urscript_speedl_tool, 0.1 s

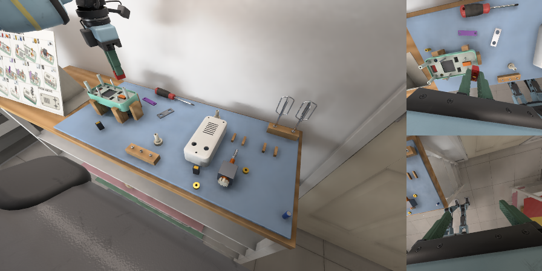R 445 130 47, -1 100 0, 91 0 -42, 110. L -270 228 484, 1 100 -1, 66 -1 -75, 15. Base. Head 25 48. Camera 427, 0 74 67, 100 0 0

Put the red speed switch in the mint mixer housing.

speedl(in_tool([0.000, 0.000, 0.000, 0.00, 0.00, 0.00]), a=5) # right
rq_move(0) # right
speedl(in_tool([-0.093, -0.280, -0.011, -0.03, -0.01, -0.79]), a=5) # left
rq_move(231) # left
set_base([0.000, 0.000, 0.00])
set_head([0.00, 0.00])
